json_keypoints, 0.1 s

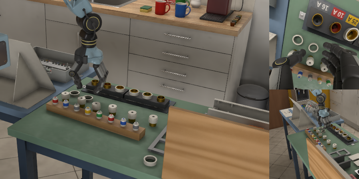R 752 88 70, 1 0 -100, 40 -91 0, 54, tips 0 -40 176, 30 37 178, 0 38 178, -30 37 178. Camera -409 -792 742, 79 45 -43, 51 -86 5
{"arm": {"points": [750.8, 87.5, 190.0, 736.6, 121.7, 70.0, 766.5, 54.0, 70.0], "thumb": [0.0, -39.6, 175.6], "index": [30.3, 37.4, 177.8], "middle": [0.0, 37.7, 178.1], "ring": [-30.3, 37.4, 177.9]}}

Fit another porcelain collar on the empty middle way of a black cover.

{"arm": {"points": [748.3, 89.4, 185.8, 734.9, 124.1, 65.9, 763.1, 55.4, 65.8], "thumb": [0.0, -39.7, 175.6], "index": [30.3, 37.7, 177.9], "middle": [0.0, 38.2, 177.9], "ring": [-30.3, 37.3, 177.9]}}
